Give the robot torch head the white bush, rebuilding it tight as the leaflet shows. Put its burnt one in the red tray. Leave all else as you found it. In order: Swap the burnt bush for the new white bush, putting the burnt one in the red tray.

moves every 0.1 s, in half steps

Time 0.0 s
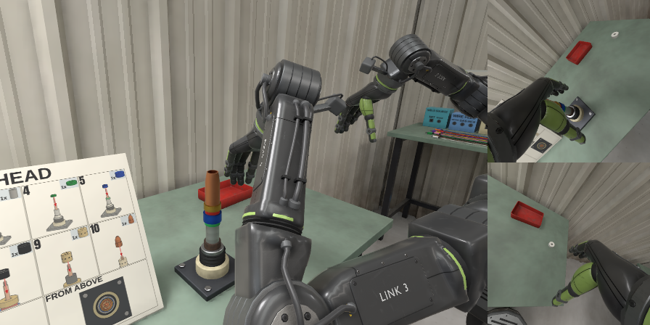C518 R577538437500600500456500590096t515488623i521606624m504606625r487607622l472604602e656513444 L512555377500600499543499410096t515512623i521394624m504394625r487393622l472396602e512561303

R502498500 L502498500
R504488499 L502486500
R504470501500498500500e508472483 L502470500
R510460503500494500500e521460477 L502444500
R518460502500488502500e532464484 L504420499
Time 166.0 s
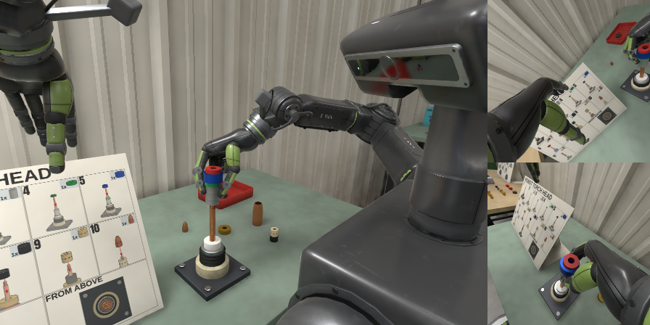C518 R488557381483589458404496529019t515529624i524562625m506564624r490542556l478542551e587531430 L443529342500600500541500409096t515512623i521394624m504394625r487393622l472396602e452512250

hold
R502492500
R502488500
hold
hold
hold
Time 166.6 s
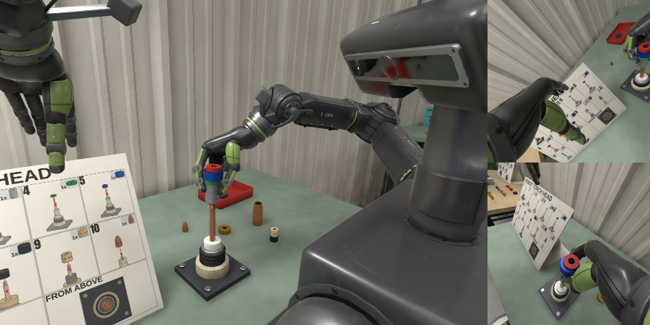C518 R488556381483589458404496529019t514529624i524562625m506564624r490542556l478542551e586530430 L443529342500600500541500409096t515512623i521394624m504394625r487393622l472396602e452512250

R502496500504500497500
R502498498507500495500
R499500496505500495500
R500504498
R502506500
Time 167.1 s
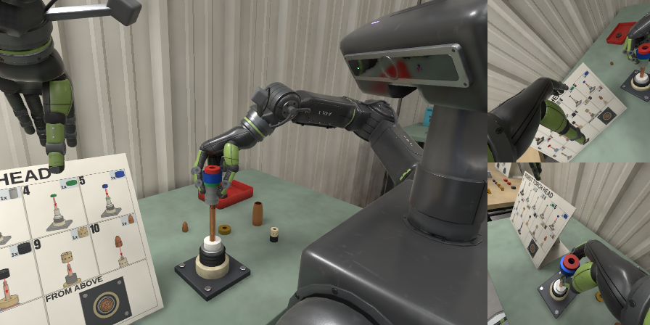C518 R488557380486591461404498529019t514529624i524562625m506564624r490542556l478542551e585529430 L443529342500600500541500409096t515512623i521394624m504394625r487393622l472396602e452512250

R504508499
R504508499
R502498500500500500500
R502496500
hold
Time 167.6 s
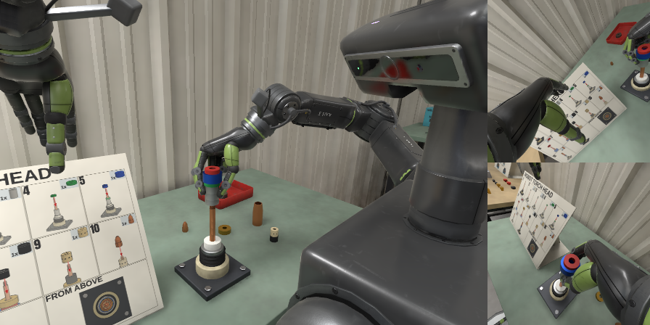C518 R488557380486591461404498529019t514529624i524562625m506564624r490542556l478542551e585529430 L443529342500600500541500409096t515512623i521394624m504394625r487393622l472396602e452512250

Rt502515495
hold
hold
hold
R502492500
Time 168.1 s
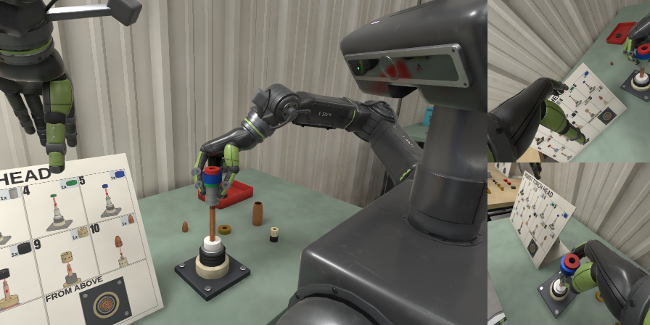C518 R488557380486591461404498529019t515529624i524562625m506564624r490542556l478542551e585529430 L443529342500600500541500409096t515512623i521394624m504394625r487393622l472396602e452512250

R502488500
hold
hold
hold
R504498499502500500500
hold
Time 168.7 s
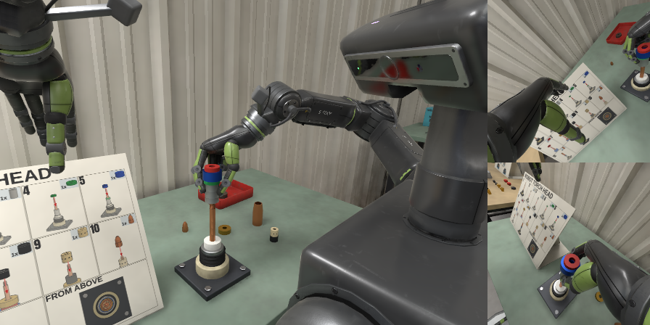C518 R488556380486591461404497529019t515529624i524562625m506564624r490542556l478542551e585529430 L443529342500600500541500409096t515512623i521394624m504394625r487393622l472396602e452512250

R504502497502500500500
R502504498
R502506500
R502508502
R502508502
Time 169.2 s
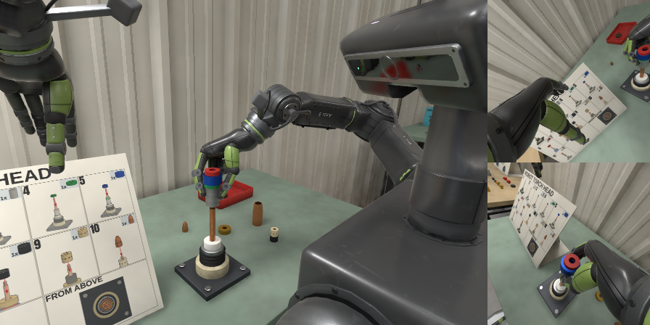C518 R488558380486591462404497529019t515529624i524562625m506564624r490542556l478542551e585529430 L443529342500600500541500409096t515512623i521394624m504394625r487393622l472396602e452512250

R502506500
R504504497
hold
R502498500
hold
hold
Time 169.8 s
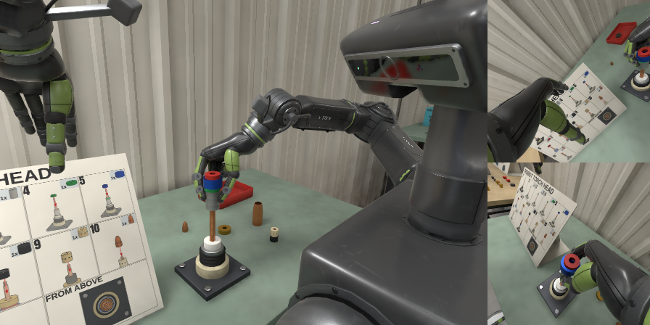C518 R488560380486591462404497529019t515529624i524562625m506564624r490542556l478542551e585530430 L443529342500600500541500409096t515512623i521394624m504394625r487393622l472396602e452512250

R502512500
R502526500
R502536500
R502538502
R502538500
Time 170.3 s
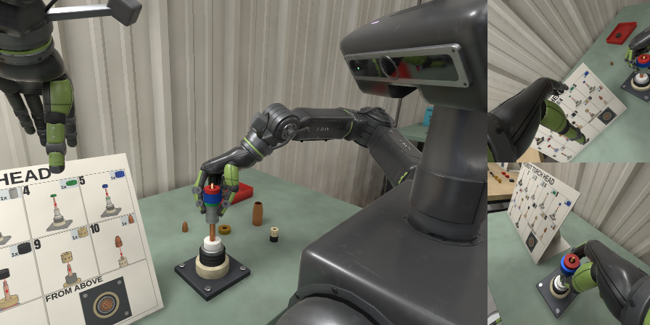C518 R488567380486591462404497529019t515529624i524562625m506564624r490542556l478542551e584533431 L443529342500600500541500409096t515512623i521394624m504394625r487393622l472396602e452512250

R502538500
R502538500m500493498e501512504
R502536500e501512504
R502528502e498512502
R502520500e500508502
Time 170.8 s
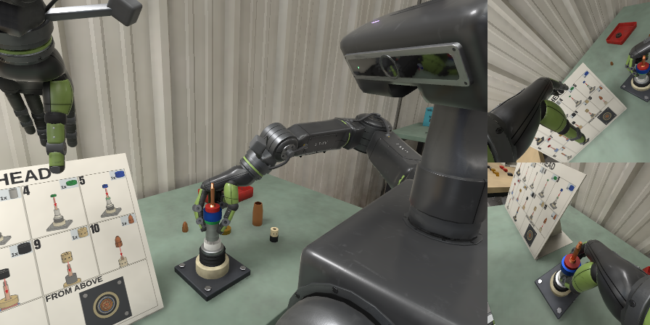C518 R488578380486591462404497529019t515529624i524562625m506564625r490542556l478542551e584537432 L443529342500600500541500409096t515512623i521394624m504394625r487393622l472396602e452512250

hold
R502500500
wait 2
Rt501508498i500496499m500496499
Rt499500500i500499500m500499500
Rt500498500i500502500m500502500
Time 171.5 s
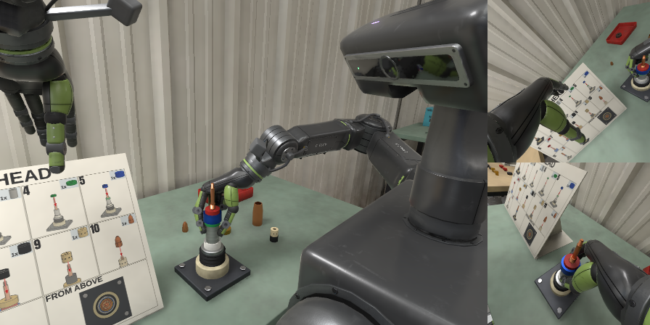C518 R488579380486591462404497529021t515528624i524562625m506565625r490542556l478542551e584537432 L443529342500600500541500409096t515512623i521394624m504394625r487393622l472396602e452512250

R503498504t500496500i499505500m500504500
R506496517t500490500i500513500m500511500r500499502l500499501
R513492535t500481500i500521500m500518500r500497503l501498505
R517492548t500485500i500516500m500514500r500498506l500499504
R518492558502500500500t500492500r500499504l501498504
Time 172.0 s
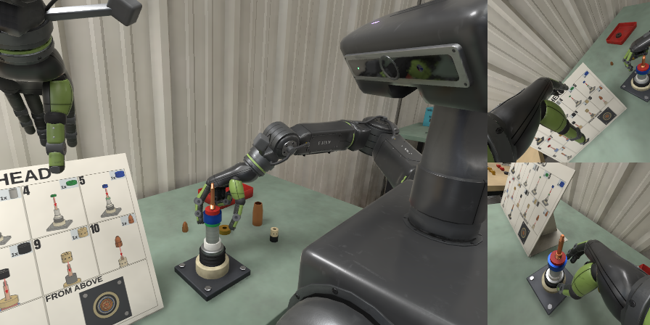C518 R490578388486591462404497529057t515511624i524583625m506582625r490540561l478540555e589539433 L443529342500600500541500409096t515512623i521394624m504394625r487393622l472396602e452512250

R516498562506502497500r500500503l500499505
R512506563511504494500r500500502
R506518562517508492500r500500502
R500526561521512489500r500500502
R498530559523512489500r500500502
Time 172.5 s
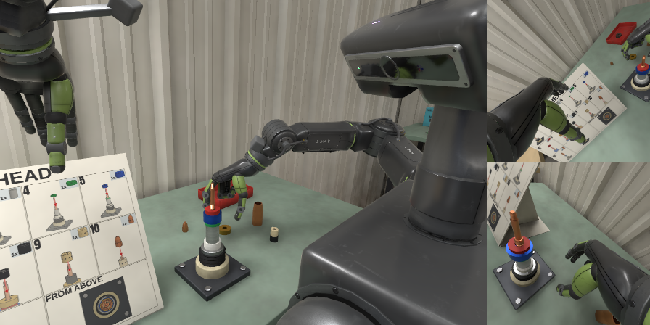C518 R492582405490596475406499535058t515510624i524584625m506583625r490540564l478539559e593540433 L443529342500600500541500409096t515512623i521394624m504394625r487393622l472396602e452512250

R498530559525512489500r500500502
R499530557525512489500e486488498
R499528557523510489500
R499526551521510491500
R500526542517508492500
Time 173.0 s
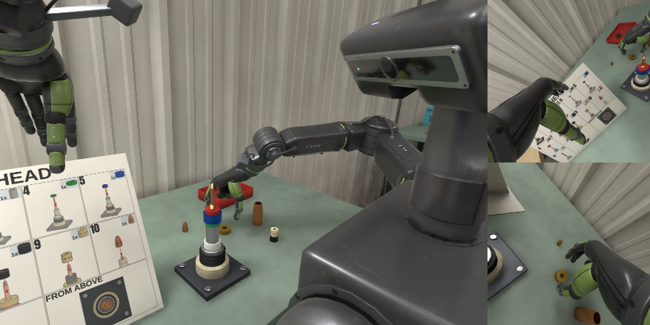C518 R491590421498600496410500544058t515510624i524584625m506583625r490540566l478539559e589539433 L443529342500600500541500409096t515512623i521394624m504394625r487393622l472396602e452513250

R500528528511506494500
R502530514
R502520502504500499500
hold
hold
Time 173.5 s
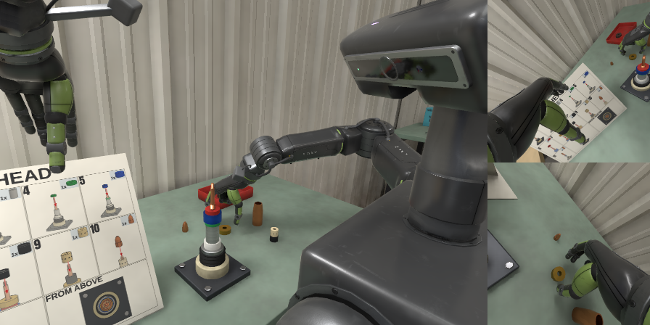C518 R491596424500600500411500546058t515510624i524584625m506583625r490540566l478539559e587540433 L443529342500600500541500409096t515512623i521394624m504394625r487393622l472396602e452513250

hold
hold
R502514498t500506500i500495500m500495500
R501530496
R503536496i500495500
R502528498t500504500i500495500m500495500
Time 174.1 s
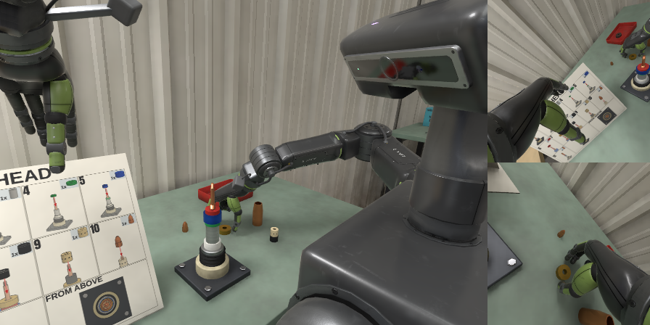C518 R492602424500600500411500546048t515516624i524578625m506578625r490540566l478539559e587543433 L443529342500600500541500409096t515512623i521394624m504394625r487393622l472396602e452513250

R502516500t500504500i500495500
Ri500495500m500496500
Rt500503500i500495500m500496500
Rt500504500i500495500m500496500
Ri500495500m500496500
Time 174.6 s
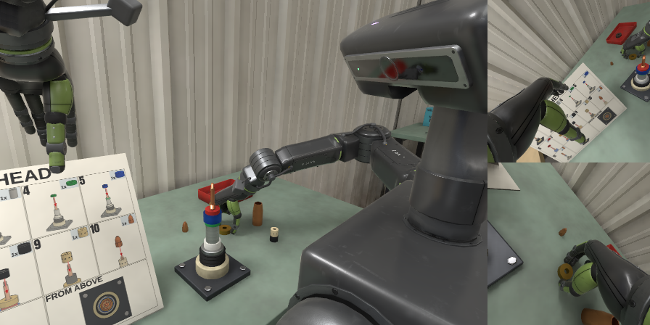C518 R492603424500600500411500546035t515521624i524571625m506572625r490540566l478539559e587544434 L443529342500600500541500409096t515512623i521394624m504394625r487393622l472396602e452513250

Rt500504500i500495500m500496500
Rt500504500i500495500m500496500
Rt500504500i500495500m500496500
Rt500499500i500499500m500496500
Rt500502500i500498500m500499500
Rt501509498i499495498m500498499r500500499l501500499
Rt501515497i499493498m500496498r500500497l501501497
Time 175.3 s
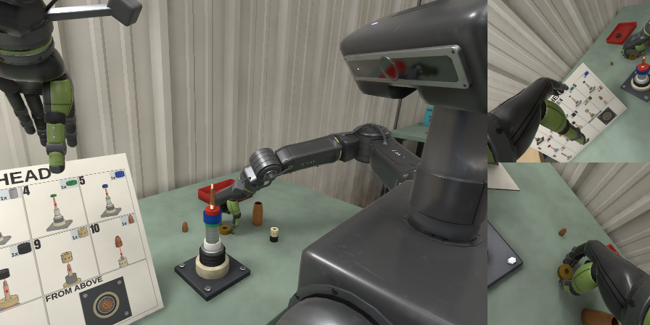C518 R492603424500600500411500546030t515522625i524567626m506567625r490540566l478539559e587544434 L443529342500600500541500409096t515512623i521394624m504394625r487393622l472396602e452513250

Rt501516496i499492498m500495498
Rm500494498r500500497
Rr500500497l501500498
R500496500i499491498l501500498
R500482500t502514497r500500497l500500498
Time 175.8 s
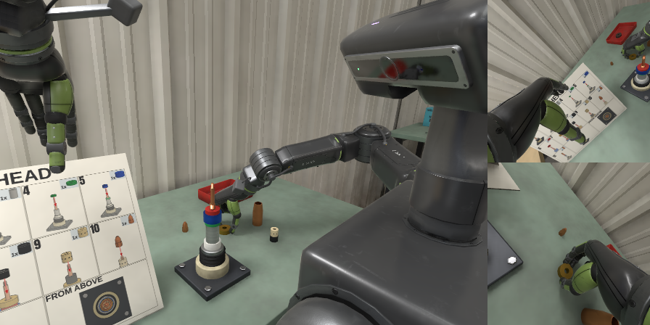C518 R492603424500600500411500546027t515524624i524567626m506567625r490540561l479540555e587544434 L443529342500600500541500409096t515512623i521394624m504394625r487393622l472396602e452513250

R500464500r500501497l500500498
R501444496500498500500
R502432488500494500500r500501498l500501498
R499426478500488500500e501464492
R497428466500482500500e501464492
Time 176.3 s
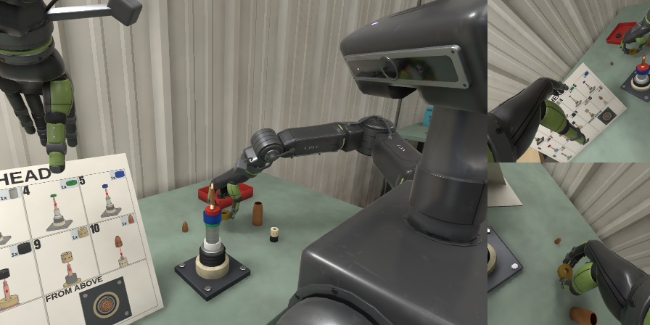C518 R491589421500600500409500542027t515524624i524567626m506567625r490541558l478541552e588538432 L443529342500600500541500409096t515512623i521394624m504394625r487393622l472396602e452512250

R497428460500478500500r499501499l500501499e499468492
R499428460498476500500
R499428460498476500500
R499428460500476500500r500501499
R497426460500476500500
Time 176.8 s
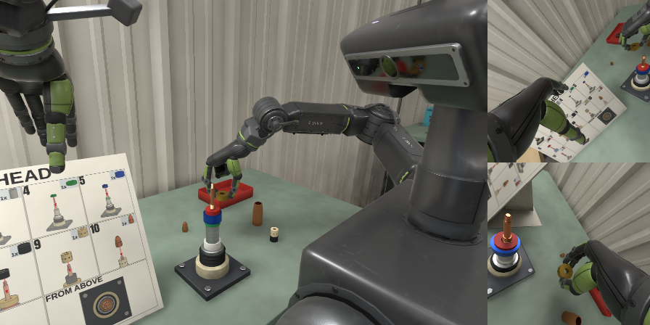C518 R491570410500600500402500521027t515524624i524567626m506567625r490542557l478542551e587530430 L443529342500600500541500409096t515512623i521394624m504394625r487393622l472396602e452512250

R497426460500478500500
R497428460500478500500
R498428458500476500500
R498432456498478500500e482470484
R498440452498480500500
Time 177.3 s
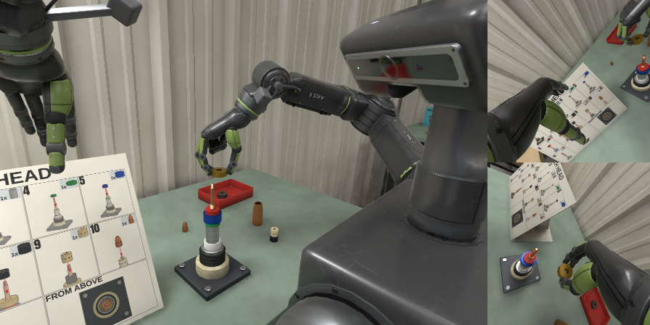C518 R490553400500600500400500501027t515524624i524567626m506567625r490542556l478542551e582523427 L443529342500600500541500409096t515512623i521394624m504394625r487393622l472396602e452512250

R497456444500486500500
R496472438
R495488436500498500500
R498496440
R500506456
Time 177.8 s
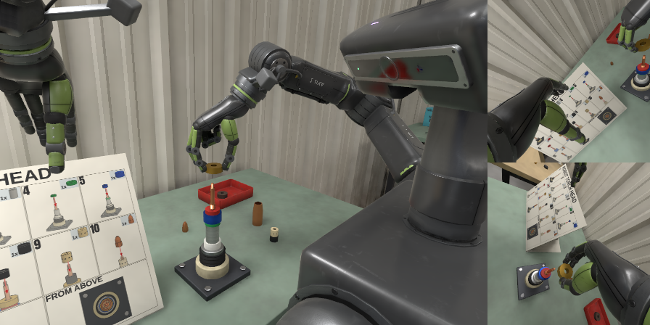C518 R488545383500600500400500493027t515524624i524567626m506567625r490542556l478542551e576517423 L443529342500600500541500409096t515512623i521394624m504394625r487393622l472396602e452512250

R501514476
R501512490
R502504498
hold
hold
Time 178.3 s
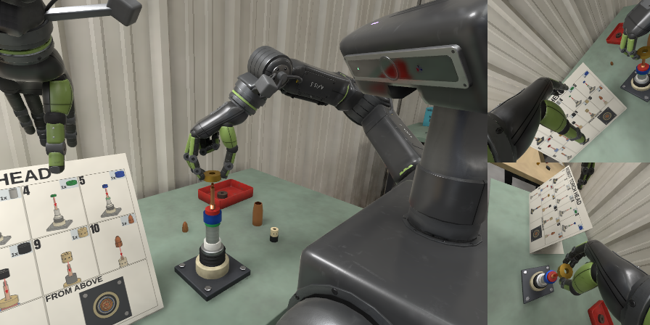C518 R488548380500600500400500493027t515524624i524567626m506567625r490542556l478542551e575517422 L443529342500600500541500409096t515512623i521394624m504394625r487393622l472396602e452512250

R502512502500500502500
R502526502
R504538501e507510509
R504542501e507512509
R502538500e503514508
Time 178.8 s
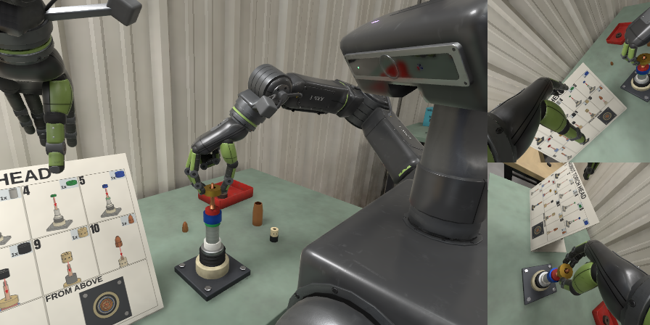C518 R488557380500600500400500493027t515524624i524567626m506567625r490542556l478542551e576519424 L443529342500600500541500409096t515512623i521394624m504394625r487393622l472396602e452512250

R502528500e501512506
R502514500e503504504
hold
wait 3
R502500502
R502502502500500502500
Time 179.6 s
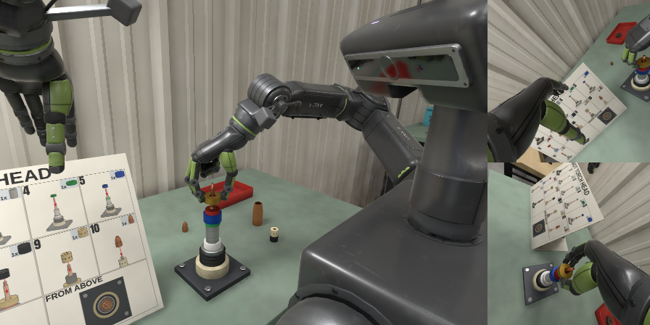C518 R488560380500600500400500493027t515524624i524567626m506567625r490542556l478542551e576521425 L443529342500600500541500409096t515512623i521394624m504394625r487393622l472396602e452512250

R504506499
R504510499
R502510500
R502510500
R502510500
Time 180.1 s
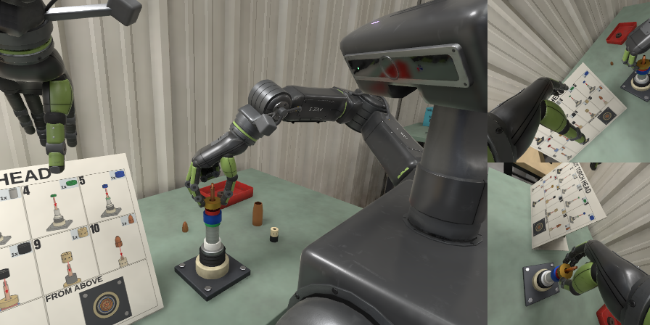C518 R488563380499600500400499493027t515524624i524566626m506567625r490542556l478542551e576522426 L443529342500600500541500409096t515512623i521394624m504394625r487393622l472396602e452512250

R502506500
R502498500
hold
R502498500
Rt503515497r500501500
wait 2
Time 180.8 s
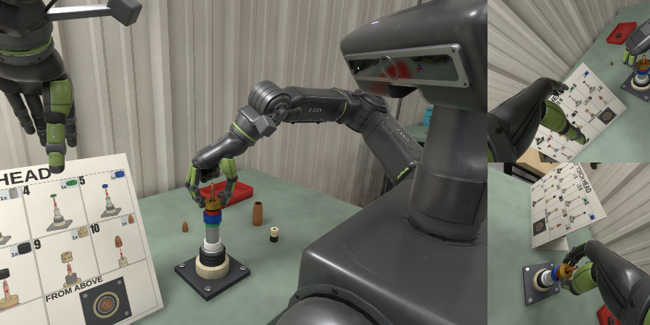C518 R488563380499600500400499493027t515524624i524566626m506566625r490543556l478542551e576522426 L443529342500600500541500409096t515512623i521394624m504394625r487393622l472396602e452512250

R502498500500540500500
R502498500500580500500
R502498498500598500500
R502498500500600500500e453430436
R502498500500600500500
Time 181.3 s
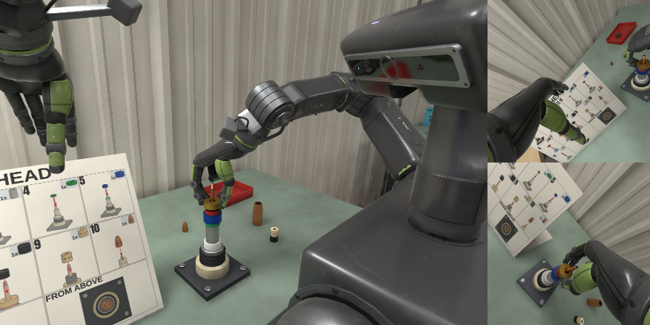C518 R488563380500600500417500555027t515524624i524566626m506566625r490543556l478542551e569509416 L443529342500600500541500409096t515512623i521394624m504394625r487393622l472396602e452512250

R502498500500592500500
R502498500500558502500
R502498500502522500500
R502496502500504500500
hold
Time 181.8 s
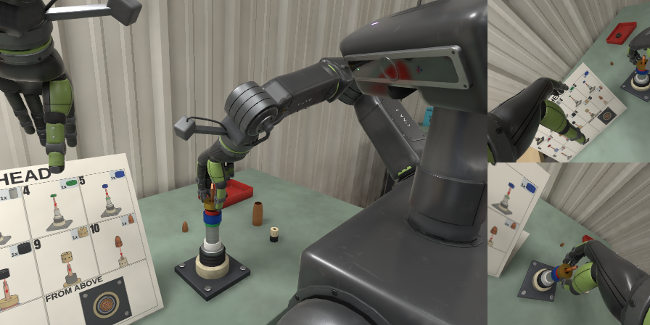C518 R488563380500600501449499586027t515524624i524566626m506566625r490543556l478542551e561503406 L443529342500600500541500409096t515512623i521394624m504394625r487393622l472396602e452512250

R502498500t503511498i498493498m500496499
Rt501504499i499498499m500499499
R502496500t500499500i500501500m500501500
Rt500497500i500503500m500503500
R502496500500494500500t500495500i500505500m500505500
R502498500500460500500t500484499i500518499m500518500r500498503l500499501e526512527
R502500500500422500500t500479499i500523499m500523500r500497504l501498505
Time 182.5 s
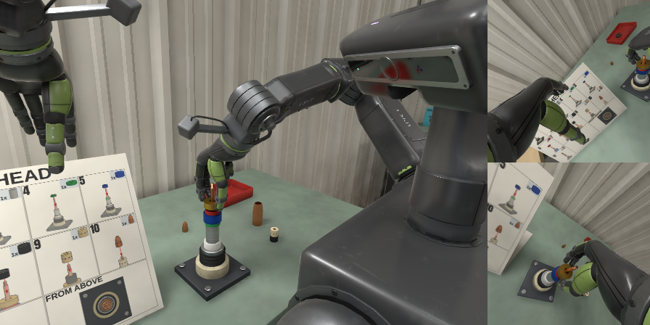C518 R488562380500600501444499583036t515520624i524571626m506571625r490543556l478542551e563504409 L443529342500600500541500409096t515512623i521394624m504394625r487393622l472396602e452512250

R502500502500404500500t500484500m500518500r500498507l500499504
R501500506500408500500i500508500r500500504l500499503
R494502513500442500500r500500503l500500502
R484502518498478500500r500500502
R475502507r500500502l501500502
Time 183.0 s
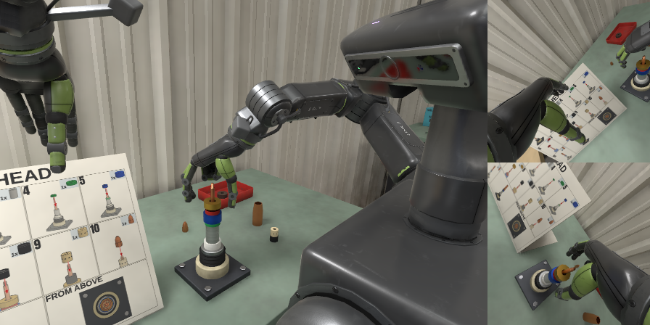C518 R486563382500600501404499529075t515501624i524592625m506592625r490540563l478540557e572516421 L443529342500600500541500409096t515512623i521394624m504394625r487393622l472396602e452512250

R469500496r500500502
R470500488r500500502l500500502e470490484
R476498487500500500500
R476498489t503506501l500500501
R473498497t503508501
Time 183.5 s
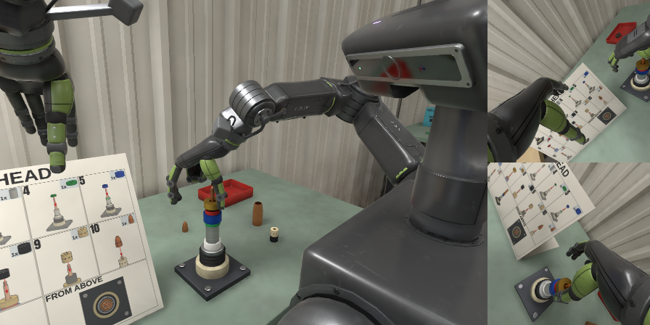C518 R480563380500600500404500528082t514495624i524592625m506592625r490540566l478540559e565515418 L443529342500600500541500409096t515512623i521394624m504394625r487393622l472396602e452512250

R471498506t501510501
R472498516t499512501
R479500527t495513501
R493500535
R511500537t491506500
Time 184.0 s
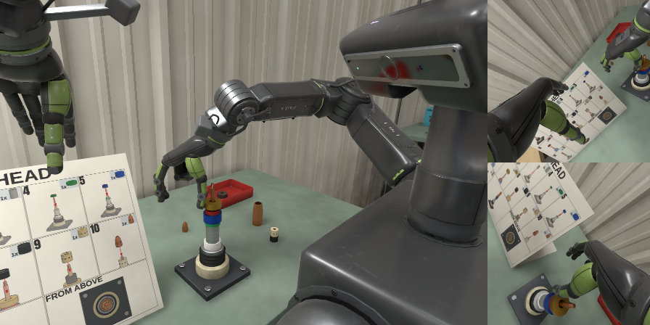C518 R473563383500600500404500529069t522508625i524592625m506592625r490540566l478540559e562516418 L442529341500600500541500409096t515512623i521394624m504394625r487393622l472396602e452512250

R524500531t490501500
R532500516t490496499
R534502501t492492499
R531500490t496488499
R526500480t500485499
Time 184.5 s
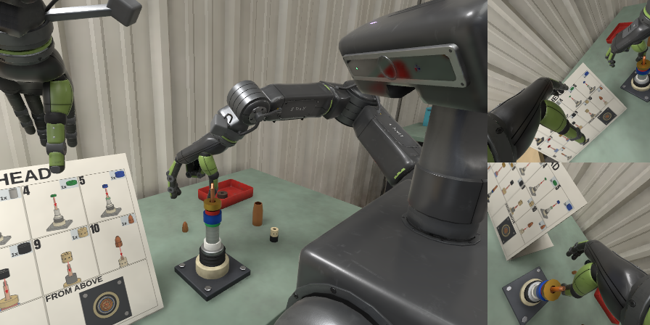C518 R479563387500600500404500529064t507513624i524592625m506592625r490540566l478540559e568517421 L443529342500600500541500409096t515512623i521394624m504394625r487393622l472396602e452512250

R519500475t504484500
R510498472t508487500
R498498472t511492500
R489498475t513497501
R482498484t512502501
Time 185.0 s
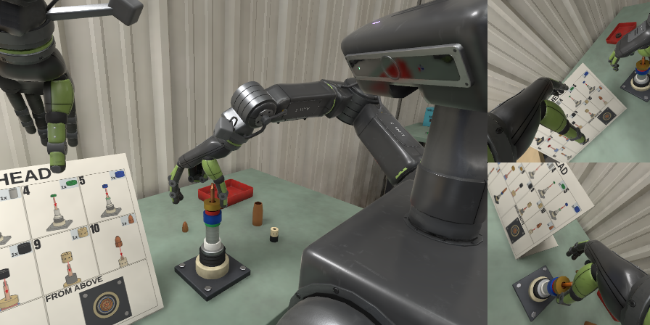C518 R481564381500600500404500528083t509494623i524592625m506592625r490540566l478540559e566516419 L443529342500600500541500409096t515512623i521394624m504394625r487393622l472396602e452512250

R477498493t510505501
R472498504t506508501
R474498514t501509501
R481500525t497508501
R494500531t494507501
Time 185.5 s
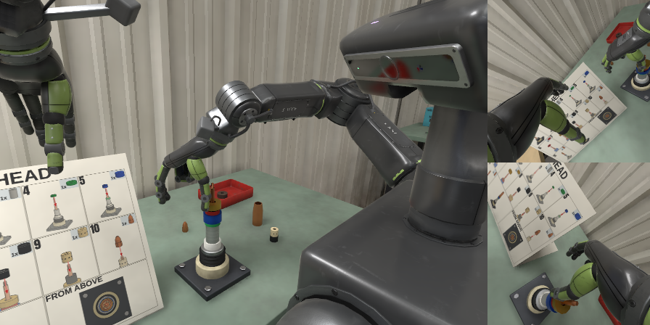C518 R473563381500600500404500528078t525499624i524592625m506592625r490540566l478540559e562517418 L443529341500600500541500409096t515512623i521394624m504394625r487393622l472396602e452512250

R511500535t492506501e519502510
R523500533
R533502520t487498500
R537502503t485492499
R535504489t486486499
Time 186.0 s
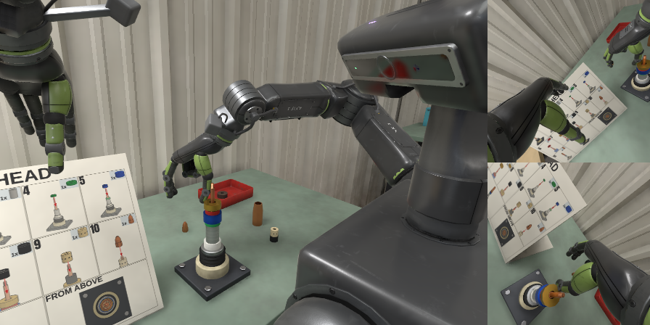C518 R476563387500600500404500529059t520518625i524592625m506592625r490540566l478540559e567517421 L442529342500600500541500409096t515512623i521394624m504394625r487393622l472396602e452512250

R532502482t491480498
R523502475t498479498
R510500470t504482498
R496498472t508489499
R487498480t508496500
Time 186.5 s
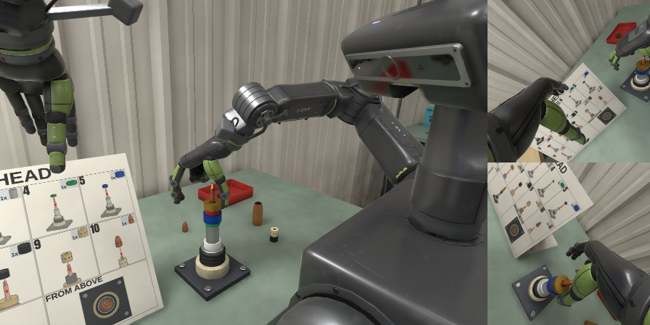C518 R481564382500600500404500528084t508493622i524592625m506592625r490540566l478540559e567516420 L443529342500600500541500409096t515512623i521394624m504394625r487393622l472396602e452512250

R482498488t507501501
R479500497t505505502
R476498505t504508502
R474500514t502511502
R479500525t498513501
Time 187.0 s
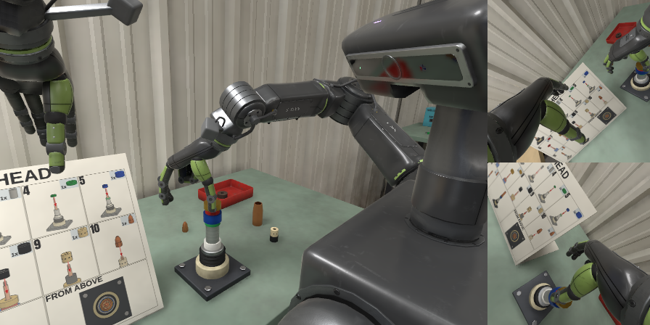C518 R476564380500600500404500529085t520492623i524592625m506592625r490540566l478540559e562516418 L443529341500600500541500409096t515512623i521394624m504394625r487393622l472396602e452512250

R491502536t494512501
R509502539t491510500
R523502535t488506500
R533502520t486499500
R539502505t486492500
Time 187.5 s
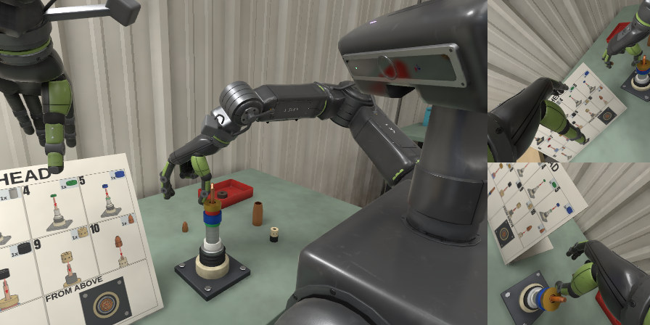C518 R476564387500600500404500529061t518515624i524592625m506592625r490540566l478540559e566518421 L442529342500600500541500409096t515512623i521394624m504394625r487393622l472396602e452512250

R548502498t490488499
R552500495t496485499e539494507
R536498497t501487499
R514498500t506495501
Rt507500501
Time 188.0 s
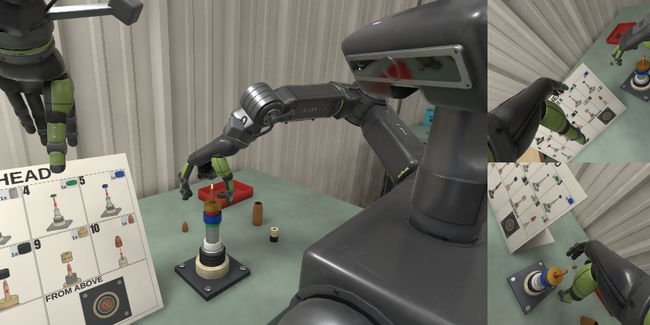C518 R485564387500600500404500529077t509500623i524592625m506592625r490540566l478540559e573517422 L443529342500600500541500409096t515512623i521394624m504394625r487393622l472396602e452513250

hold
R502500498
R493498481
R483498466
R477498467
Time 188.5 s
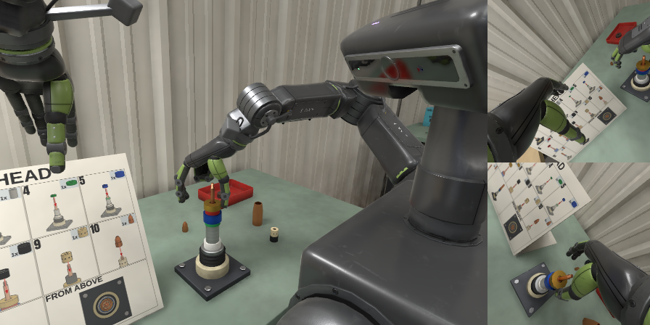C518 R483564383500600500404500529077t513500624i524592625m506592625r490540566l478540559e569516421 L443529342500600500541500409096t515512623i521394624m504394625r487393622l472396602e452512250

R477498477
R476498489t504505501
R473498497t504507501
R471498506t502509501
R470498516t499511501
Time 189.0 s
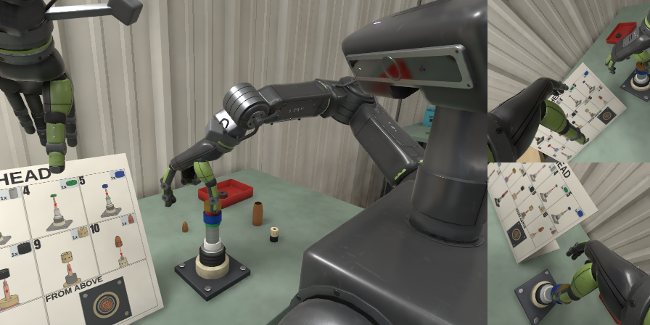C518 R476564379500600500404500529081t520496624i524592625m506592625r490540566l478540559e563516418 L443529341500600500541500409096t515512623i521394624m504394625r487393622l472396602e452512250

R480500529t496511501
R491500540t494510501
R503500552t491506500
R514500557t489501500
R540500539t494496499
